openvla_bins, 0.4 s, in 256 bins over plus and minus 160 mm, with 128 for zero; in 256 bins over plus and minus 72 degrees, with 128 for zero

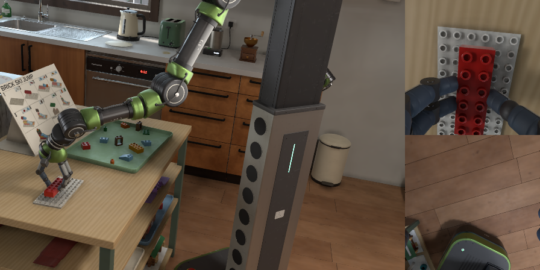R 522 -101 2304, -9 89 44, 92 24 -32, 126, tips 0 -75 146, 12 74 147, -12 74 147. L -491 163 1478, -6 92 38, -99 -11 11, 25, tips 0 21 144, 12 -21 146, -12 -21 146. Base. Camera 814, 12 -92 -38

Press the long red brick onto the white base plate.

128 128 128 128 128 128 255 128 128 128 128 128 128 128 128 128 126 137 132 127 129 128 20 128 128 128 128 128 128 128 128 128 128 128 128
